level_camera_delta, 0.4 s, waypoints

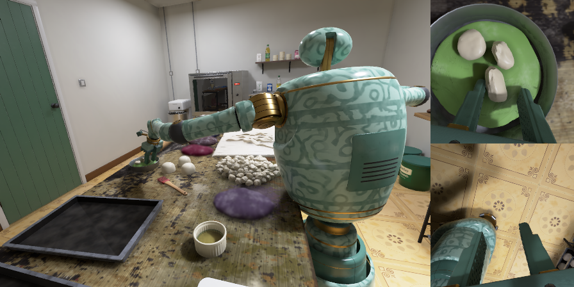R 678 309 1131, 0 100 0, 97 0 22, 40. L -381 414 1035, -34 92 18, 51 2 86, 37. Base. Camera 445, -2 31 95, 100 6 0

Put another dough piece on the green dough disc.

R500500500 L505486498500500500500
